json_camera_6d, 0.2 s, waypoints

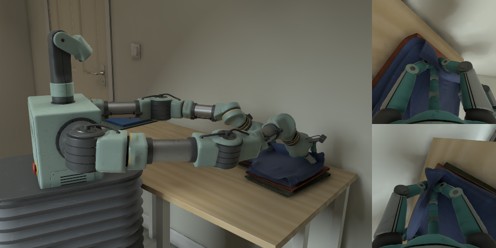R 464 126 1258, 64 50 58, -53 84 -13, 3, tips 0 -19 147, 5 1 146, -5 1 145. L 345 89 1385, 73 54 42, 60 -80 0, 2, tips 0 16 147, 4 -2 146, -5 -2 146. Base. Camera 519, 1 -96 -27
{"right": {"position": [0.464, 0.126, 1.258], "rotation": [0.550, 0.227, -0.804, -0.533, 0.836, -0.129], "gripper": 0.003, "thumb": [0.000, -0.019, 0.147], "index": [0.005, 0.001, 0.146], "middle": [-0.005, 0.001, 0.145]}, "left": {"position": [0.345, 0.089, 1.385], "rotation": [-0.330, -0.252, 0.910, 0.599, -0.801, -0.004], "gripper": 0.002, "thumb": [0.000, 0.016, 0.147], "index": [0.004, -0.002, 0.146], "middle": [-0.005, -0.002, 0.146]}, "base": [0.000, 0.000, 0.000]}

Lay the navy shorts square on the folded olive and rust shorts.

{"right": {"position": [0.468, 0.127, 1.262], "rotation": [0.550, 0.226, -0.804, -0.529, 0.839, -0.125], "gripper": 0.022, "thumb": [0.000, 0.005, 0.133], "index": [-0.022, -0.013, 0.123], "middle": [0.021, -0.013, 0.123]}, "left": {"position": [0.348, 0.090, 1.389], "rotation": [-0.324, -0.253, 0.912, 0.588, -0.809, -0.015], "gripper": 0.025, "thumb": [0.000, -0.008, 0.133], "index": [-0.024, 0.013, 0.121], "middle": [0.022, 0.013, 0.122]}, "base": [0.000, 0.000, 0.000]}
